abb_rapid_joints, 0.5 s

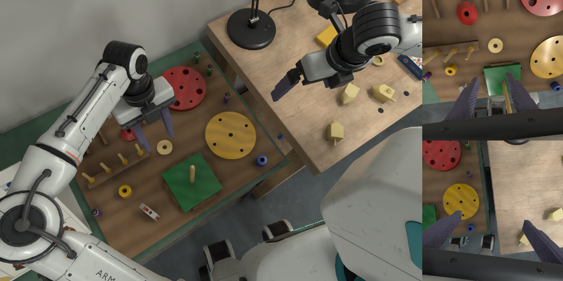R joints 112 33 -82 104 103 -101 73, 438 -119 275, 19 1 -98, 0 -100 -1, 128. L joints 119 41 -119 88 124 -91 56, 449 236 173, -24 -7 -97, 28 -96 0, 56. Torso joints 339. Base. Camera 177 234 871, 31 -17 -94, -31 -95 7
T_ROB_R: MoveAbsJ [112.3,33.4,-82.4,104.5,103.2,-100.7,73.0], vmax, fine, tool0;
T_ROB_R: g_MoveTo 128.0;
T_ROB_L: MoveAbsJ [119.1,41.0,-118.9,87.8,124.0,-90.7,55.5], vmax, fine, tool0;
T_ROB_L: g_MoveTo 55.9;
Set_torso [339.4];
Set_base [0.0,0.0,0.0];

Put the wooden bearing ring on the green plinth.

T_ROB_R: MoveAbsJ [112.2,43.4,-81.6,112.1,100.1,-100.3,70.0], vmax, fine, tool0;
T_ROB_L: MoveAbsJ [103.9,34.6,-121.0,74.1,124.8,-82.7,53.7], vmax, fine, tool0;
T_ROB_L: g_MoveTo 55.6;
Set_base [-0.1,0.1,0.0];
